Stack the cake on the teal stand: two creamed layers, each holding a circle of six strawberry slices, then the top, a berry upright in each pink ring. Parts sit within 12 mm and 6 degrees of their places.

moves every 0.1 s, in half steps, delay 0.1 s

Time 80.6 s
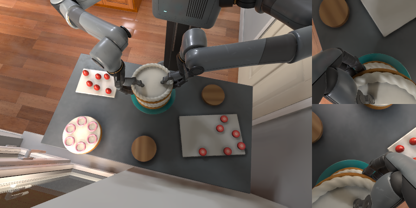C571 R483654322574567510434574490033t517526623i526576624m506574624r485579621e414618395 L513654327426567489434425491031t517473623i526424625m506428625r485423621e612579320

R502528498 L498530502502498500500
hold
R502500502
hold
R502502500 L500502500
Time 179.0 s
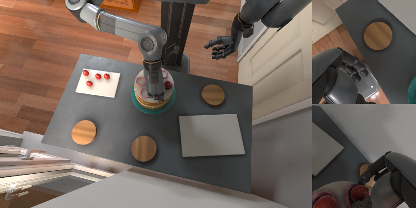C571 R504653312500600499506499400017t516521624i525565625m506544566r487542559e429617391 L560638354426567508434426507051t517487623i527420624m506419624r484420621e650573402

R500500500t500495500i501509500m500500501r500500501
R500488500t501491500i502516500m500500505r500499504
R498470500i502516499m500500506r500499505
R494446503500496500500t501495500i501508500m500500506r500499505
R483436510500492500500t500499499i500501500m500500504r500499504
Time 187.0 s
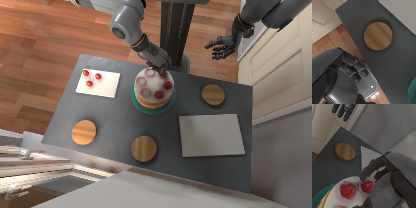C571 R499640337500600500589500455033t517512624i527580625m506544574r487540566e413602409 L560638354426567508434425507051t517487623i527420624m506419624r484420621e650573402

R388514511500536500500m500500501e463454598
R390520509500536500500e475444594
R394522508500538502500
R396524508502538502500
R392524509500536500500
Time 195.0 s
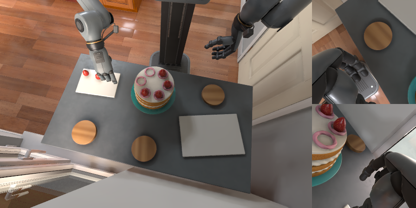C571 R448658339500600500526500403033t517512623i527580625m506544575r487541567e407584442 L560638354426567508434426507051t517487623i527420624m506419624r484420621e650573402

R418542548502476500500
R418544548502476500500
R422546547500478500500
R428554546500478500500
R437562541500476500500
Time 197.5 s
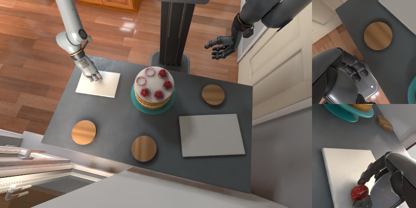C571 R421692355500600500555500417016t517522624i525566625m506544574r487541566e406588443 L560638354426567508434426507051t517487623i527420624m506419624r484420621e650573402

R502448498500496500500t501508499i500493498
R518424496500484500500m500500497r500500497
R537412493500472500500m500500497r500500497
R559416488500468500500m500500497
R576428483500466498500m500500497r500500497
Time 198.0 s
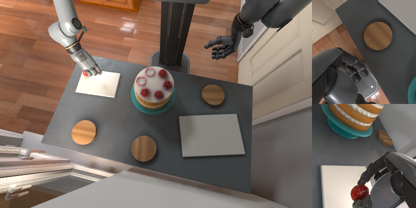C571 R429673354500600500569500428014t516524624i525565624m506544569r487541561e408580446 L560638354426567508434426507051t517487623i527420624m506419624r484420621e650573402

R584436480500466498500
R588442480502464500500m500500497r500501498
R592444479502464500500
R592446479500466498500e495524460
R594450481500466498500
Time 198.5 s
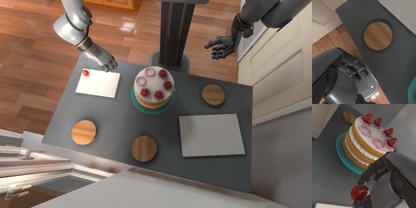C571 R453657349500600500589500454014t516524624i525565624m506544566r487542559e407584439 L560638354426567508434426507051t517487623i527420624m506419624r484420621e650573402

R596452481500466500500
R596456481500466500500
R598458479500466498500
R600460478500466498500
R598468479500466498500
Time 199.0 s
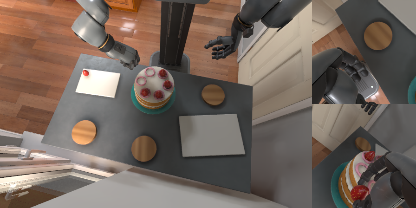C571 R480645343500600500599500485014t516524624i525565624m506544566r487542559e409595419 L560638354426567508433426507051t517487623i527420624m506419624r484420621e650573402

R588498482500468498500e533534417
R573528486500470500500e535532429
R541544492498482500500
R512546498
R498530502500500498500
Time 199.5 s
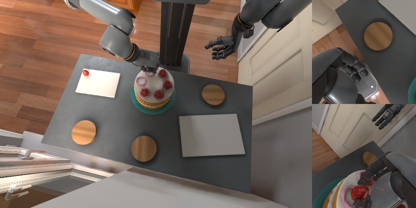C571 R495651340500600500600500506014t516524624i525565624m506544566r487542559e416604404 L560638354426567508434426507051t517487623i527420624m506419624r484420621e650573402

hold
hold
hold
R502506500500500502500t501505499i500496499r500500499
R502510500t500502500i500499500
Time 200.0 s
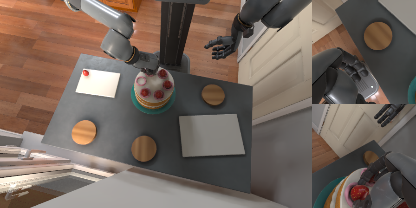C571 R495652340500600500600500506014t516524624i525565624m506544566r487542559e416604404 L560638354426567508434426507051t517487623i527420624m506419624r484420621e650573402

R500508500t500499500i500501500r500500501
Rt500499500i500502500r500500501
R500504500500500500500t500498500i500502500
R500498500t500498500i500503500
R500486502t501495500i501507501m500500501r500500501
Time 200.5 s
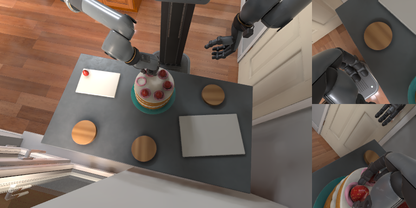C571 R495653340500600500600500506018t516521624i525567624m506544566r487542559e416605404 L560638354426567508434426507051t517487623i527420624m506419624r484420621e650573402

R498468500t500490500i501513501m500500505r500499504
R492448501t500492500m500500506r500499505
R480440505500502500500t500495500m500500506r500499505
R445462514500504500500m500500505r500500504e479468539
R412494520500504500500
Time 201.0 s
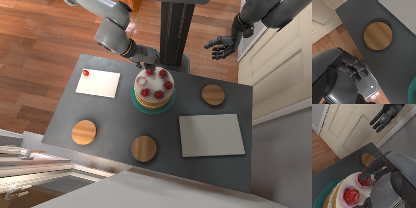C571 R490642341500600500600500504033t516513624i527580625m506544573r487540565e413599408 L560638354426567508434425507051t517487623i527420624m506419624r484420621e650573402

R396518524500504500500
R396530524502506500500
R398534524502506500500
R400536522500504500500
R402538521500504500500
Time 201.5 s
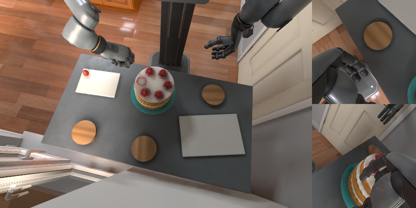C571 R462649348501600500600499500033t516512624i527580625m506544575r487541566e407594427 L560638354426567508434426507051t517487623i527420624m506419624r484420621e650573402

R402540521500506502500
R402544523502506502500e498478531
R402546523502504500500e499484524
R406548521500504500500
R406552521500506502500
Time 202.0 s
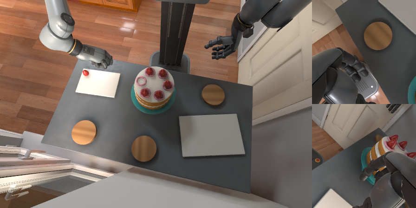C571 R435662354501600500600499495033t516512624i527580625m506544575r487541566e406590435 L560638354426567508434426507051t517487623i527420624m506419624r484420621e650573402

R406550521500506502500
R406552523
R408554523500504500500
R414554520500506502500
R431552515
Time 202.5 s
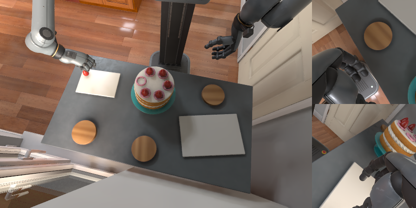C571 R412675359501600500600499491033t516512624i527580625m506544575r487541566e406593436 L560638354426567508434426507051t517487623i527420624m506419624r484420621e650573402

R457546510500502502500
R480528505
hold
hold
hold
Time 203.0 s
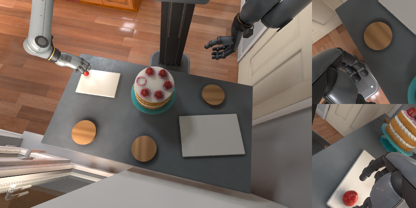C571 R404683360500600500599500489033t516512624i527580625m506544575r487541566e406599434 L560638354426567508434426507051t517487623i527420624m506419624r484420621e650573402

hold
hold
R498512500t500506500i499495500
R498526500
R500534502i499495500
R500534500t500504500i499494500
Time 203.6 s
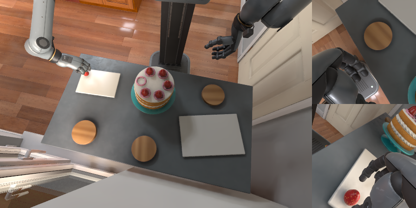C571 R404686361500600500599500489026t517517624i526576625m506544575r487541566e406601434 L560638354426567508434426507051t517487623i527420624m506419624r484420621e650573402

R500530500t500504500i499493500
R500522500500502500500t500504500i499493500
R502512500t500505500i499493500
Rt500505500i499493500
Rt500501499i500497499
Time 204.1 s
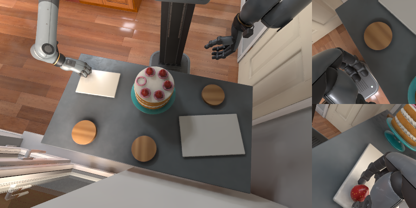C571 R404692360500600500599500488018t517522624i525568626m506544575r487541566e406604432 L560638354426567508434426507051t517487623i527420624m506419624r484420621e650573402

Rt501504499i500494498m500500499
Rt501507498i499493497m500500497r500500497
hold
R500496500t501508499m500500497r500500497
R502474500m500500497r500500497
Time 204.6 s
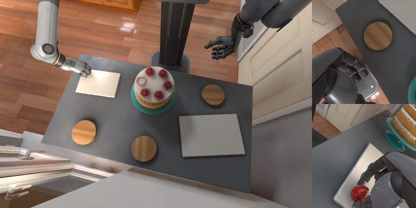C571 R404692361500600500599500488015t516523623i525565624m506544572r487541564e406604433 L560638354426567508434426507051t517487623i527420624m506419624r484420621e650573402

R508450497m500500497r500500497
R529436488500506500500m500500497e500456514
R554430479500512500500m500500497r500500497e500452514
R571432472500516500500e502454516
R581440469500516498500m500500497r500501498
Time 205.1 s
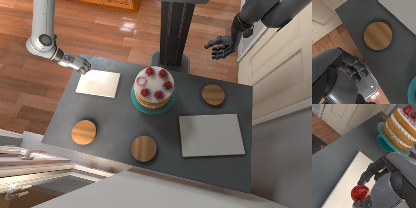C571 R412677357499600500598501482015t516523624i525565624m506544567r487541560e406593436 L560638354426567508434426507051t517487623i527420624m506419624r484420621e650573402

R580444467500514498500
R582446467500514500500
R582446467500516500500
R584446466500516498500
R586448466500516498500
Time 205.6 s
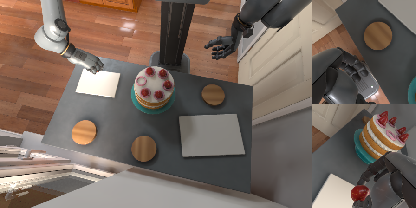C571 R434662348500600500595500468015t516523624i525565624m506544565r487542558e406589436 L560638354426567508434426507051t517487623i527420624m506419624r484420621e650573402

R588452464500516500500
R586456464500516500500
R588458464498516498500
R590458465498516498500e505508461
R590460465500516500500
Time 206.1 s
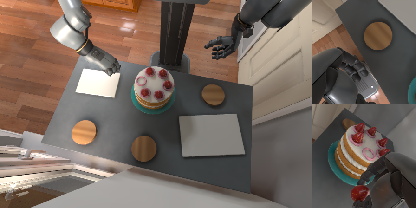C571 R458650339500600500589500454015t516523624i525565624m506544565r487542558e407591429 L560638354426567508434426507051t517487623i527420624m506419624r484420621e650573402

R590464463500514500500
R590472463500516500500
R581500469500516500500
R563530475498514498500
R535546487498508498500
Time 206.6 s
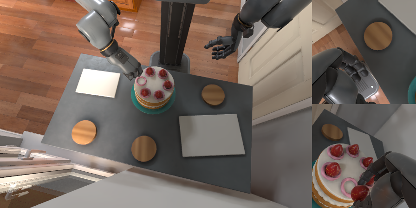C571 R480643330499600501582501443015t516523624i525565624m506544565r487542558e410596416 L560638354426567508434426507051t517487623i527420624m506419624r484420621e650572402

R510546497
R498530502
R498510502
hold
hold
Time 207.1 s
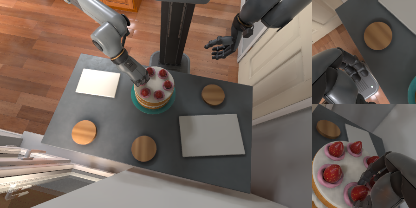C571 R485652328500600500580500440015t516523624i525565624m506544565r487542558e411601413 L560638354426567508434426507051t517487623i527420624m506419624r484420621e650572402

R500506498t501505499i499496499m500501500
R502512498t501502500i500499500m500501500
Rt500499500i500501500m500499500
R500508500t500499500i500502500m500499500
Rt500498500i500502500
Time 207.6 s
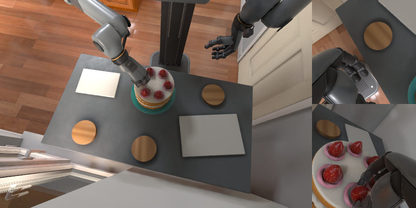C571 R485653328501600499580499440016t516522624i525565624m506544565r487542558e411601413 L560638354426567508434426507051t517487623i527420624m506419624r484420621e650572402

R500500500t500498500i500503500
R500486500t501495500i501508501m500500502r500500501e500486498
R498468500t500490500i501515501m500500505r500499504
R491446505t501486500i502517501m500500506r500499505
R480434515i501514500m500500506r500499505
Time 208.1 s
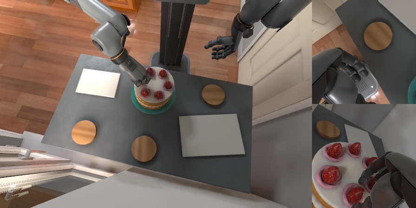C571 R484649328500600500580499440029t516514624i526576625m506543568r487541561e411598414 L560638354426567508434426507051t517487623i527420624m506419624r484420621e650573402

R456440534m500500505r500499504
R432452552r500500503
R418464562r500500502
R414474564502500500500m500501501
R414480564r500500501
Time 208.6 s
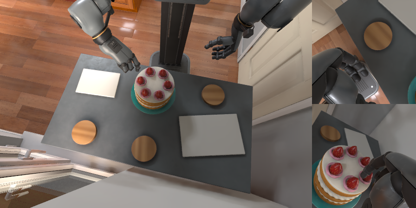C571 R469635340500600499580499440043t517505624i527587625m506543574r487540566e408583435 L560638354426567508434426507051t517487623i527420624m506419624r484420621e650573402

R419486559
R434490549
R449492537
R470496520
hold
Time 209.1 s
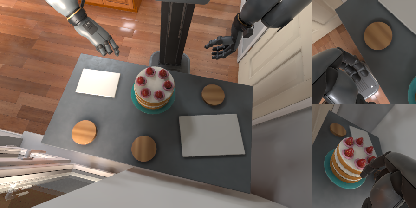C571 R451632353500600499580499440044t517505624i527587625m506544575r487540567e412571451 L560638354426567508434426507051t517487623i527420624m506419624r484420621e650573402

hold
hold
hold
Lt500503501i500497501m500505499r500501500
Lt500510502i501488502m500520489r501515495
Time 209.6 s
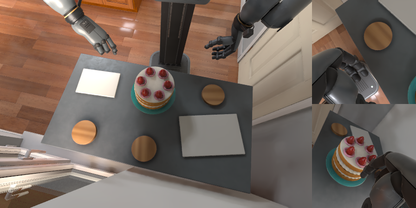C571 R451632353500600500580500440044t517505624i527587625m506544575r487540567e412571451 L560638354426567508434426507052t517488623i527419625m506420624r484420621e650573402

Lt500519500i501483501m500532471r503533478
Lt500521498i502480498m500529461r502536459
Lt500516497i501486497m500517463r501523455
Li501492498r500509470
Lm500501491
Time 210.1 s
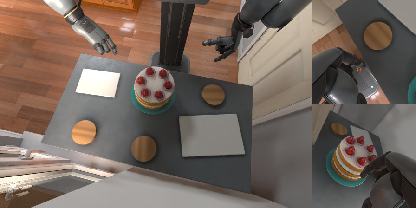C571 R451632353500600500580500440044t517505624i527587625m506544575r487540567e412571451 L560638354426567508434426507069t516511622i529395624m506456578r487459573e650573402

Lm500501497r500501494
Lr500500496
Lt500496501i499504501
L493500491494510499500t500487502i499511502
L481502478484522500500t500482501i498514501
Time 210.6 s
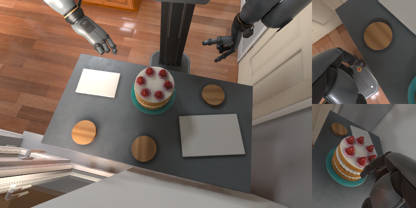C571 R451632353500600500580500440044t517505624i527587625m506544575r487540567e412571451 L560638354426567508434426508067t517511622i529397624m506456575r487460567e650573402

L474502469480528499500t500485501i499513500
L473502467480530499500t500489500i499510500
L474502469480530499500t500489500i499511500e484490474
L474502471478530501500i499512500
L474502471478530501500i499511500
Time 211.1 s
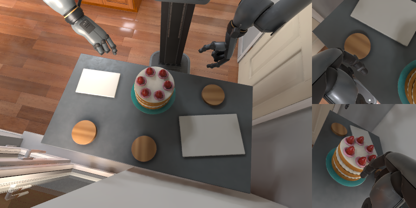C571 R451632353500600500580500440044t517505624i527587625m506544575r487540567e412570451 L552639345430570516441431542033t517487624i527419625m506456575r487460567e646571394

L474502469480530499500i499505500
L474502469480530499500i500503500
L474504469480528499500t500499500
L474504469478528501500t500497500
L474504471478530501500t500498500i500504500
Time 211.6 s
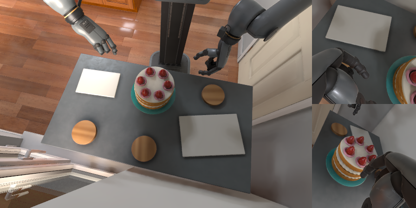C571 R451632353500600500580500440044t517505624i527587625m506544575r487540567e412570451 L545640337436574521456443570027t517484624i526425625m506456575r487460567e641572387

L474506471480530499500t500499500i500501500
L474506471480530499500t500498500
L474506471478530501500
L474506471478528501500
L476506471480528499500e483504480
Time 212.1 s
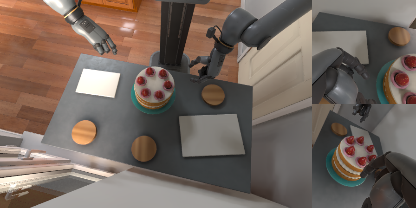C571 R451632353500600500580500440044t517505624i527587625m506544575r487540567e412570451 L539641330442578523477457587024t517482624i526426625m506456575r487460567e638573382

L474510471480530499500e483504480
L474508471478530501500
L476510471478530501500
L474508471480530501500
L474508471480528499500
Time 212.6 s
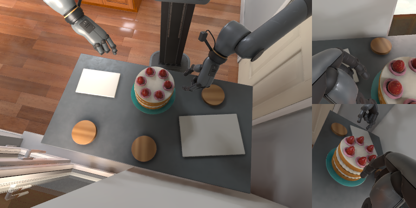C571 R451632353500600500580500440044t517505624i527587625m506544575r487540567e412571451 L531644321450583523507477597024t517481624i526426625m506456575r487460567e633577376

L476510473480528499500
L476510475480528501500
L483504482486520502500
L495502493494508501500
L500500498498500500500
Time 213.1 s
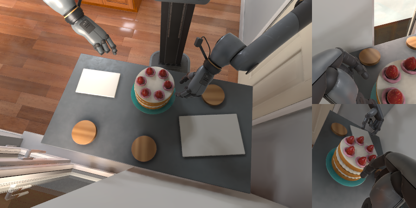C571 R451632353500600500580500440044t517505624i527587625m506544575r487540567e412571451 L526646316455587521526491596024t517481624i526426625m506456575r487460567e630582372

hold
hold
L496520503
L495546505
L497562505
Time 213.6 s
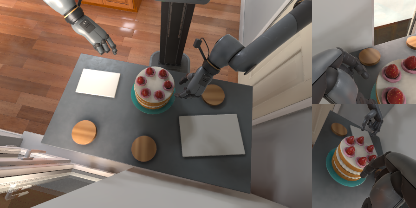C571 R451632353500600500580500440044t517505624i527587625m506544575r487540567e412571451 L525651316455587520526491596024t517481624i526426625m506456575r487460567e629583371

L498562500e488516487
L492546503
L489524506
L487510508
L487502506
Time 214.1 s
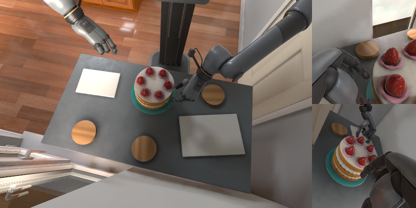C571 R451632353500600500580500440044t517505624i527587625m506544575r487540567e412571451 L523661317454587520526491596024t517481624i526426625m506456575r487460567e626586368

L489500506
L489500506
hold
hold
hold
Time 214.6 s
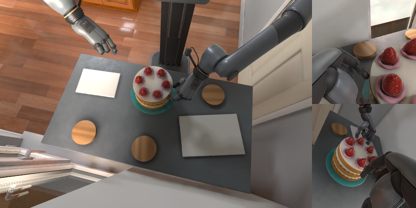C571 R451632353500600500580500440044t517505624i527587625m506544575r487540567e412571451 L521661318454587520526491596024t517481624i526426625m506456575r487460567e624586367

L523492491t500503500i500496500
L546484484t500509500i501491500
L564464481t500514500i501486500
L570442482
L573430486
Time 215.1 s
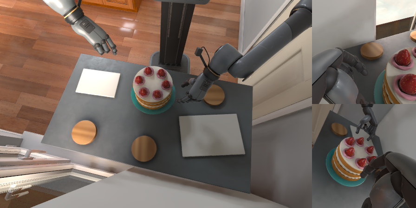C571 R451632353500600500580500440044t517505624i527587625m506544575r487540567e412571451 L533653314454587520525491596042t517493624i527414625m506456575r487460567e634585374

L567430489
L553440491
L539456493
L522478495
hold
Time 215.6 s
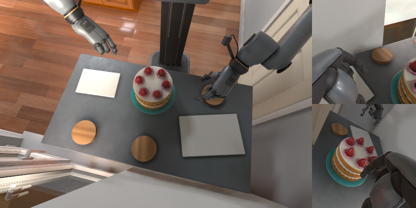C571 R451632353500600500580500440044t517505624i527587625m506544575r487540567e412571451 L546640312454587520526492596045t517496624i527412625m506456575r487460567e642582383

hold
hold
hold
hold
hold
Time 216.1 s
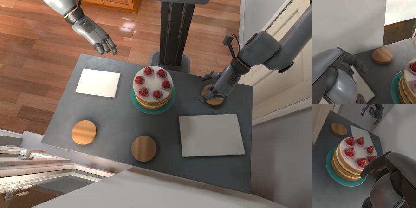C571 R451632353500600500580500440044t517505624i527587625m506544575r487540567e412571451 L546640312454587520526491596045t517496624i527412625m506456575r487460567e642583383

hold
hold
hold
hold
hold
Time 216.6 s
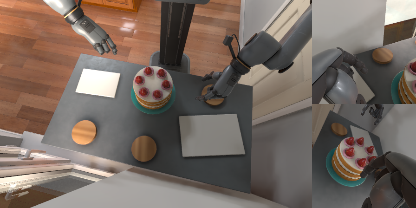C571 R451632353500600500580500440044t517505624i527587625m506544575r487540567e412571451 L546640312454587520526491596045t517496624i527412625m506456575r487460567e642583383

done
